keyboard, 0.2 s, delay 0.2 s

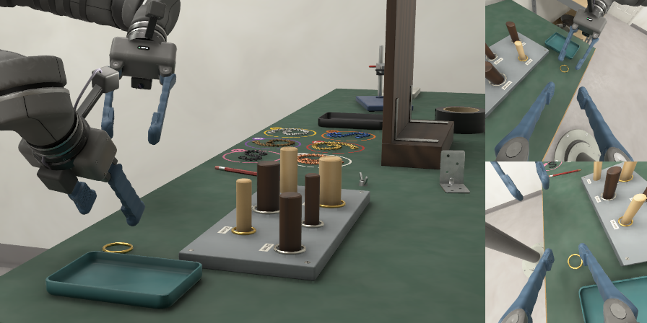R -172 273 1000, 20 67 72, 93 12 -36, 55. L -162 200 1154, -5 65 -75, -99 -12 -4, 50. Camera 332, 0 21 98, 100 0 0

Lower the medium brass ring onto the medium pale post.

R> a1 f1 w1
